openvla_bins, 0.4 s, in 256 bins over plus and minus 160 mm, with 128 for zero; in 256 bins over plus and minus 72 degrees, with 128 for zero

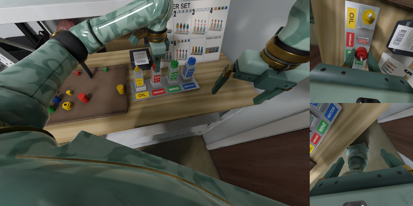R 243 -25 309, 0 51 86, 95 27 -16, 110. L 7 -169 472, 0 51 86, -17 -85 51, 35. Base. Head 18 60. Camera 457, 0 -50 -87

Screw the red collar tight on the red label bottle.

128 128 128 128 128 128 255 128 128 127 129 129 130 115 128 128 128 128 128
